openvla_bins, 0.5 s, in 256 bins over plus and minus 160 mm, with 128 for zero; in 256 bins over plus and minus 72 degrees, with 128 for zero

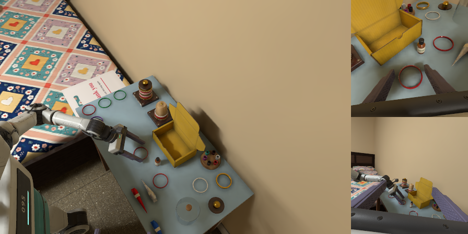R -141 320 677, 4 -77 64, 100 7 3, 128. L -165 163 1202, 64 46 61, -3 81 -58, 83. Base. Camera 1871, 7 -58 -81

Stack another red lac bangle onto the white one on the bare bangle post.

128 128 128 128 128 128 255 128 132 134 128 128 128 136 128 128 128
